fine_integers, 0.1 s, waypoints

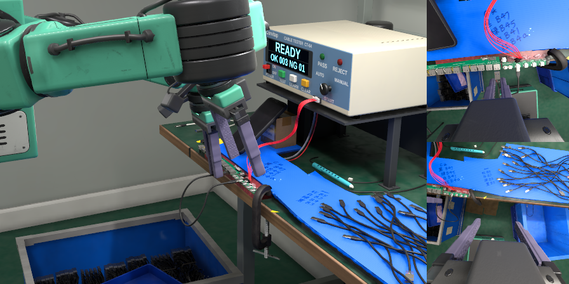R 461 -71 123, 35 0 -94, 1 -100 0, 79. L 519 164 10, 14 -1 -99, -3 -100 0, 11. Camera -1 -948 497, 40 86 -33, 91 -42 -1
46128,-7115,12269,-30913,-130,-5539,7889,51894,16385,1047,31279,-541,2223,1119

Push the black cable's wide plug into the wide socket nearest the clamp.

46134,-7131,12273,-30912,-124,-5539,7889,52249,16257,1135,31285,-416,2254,0
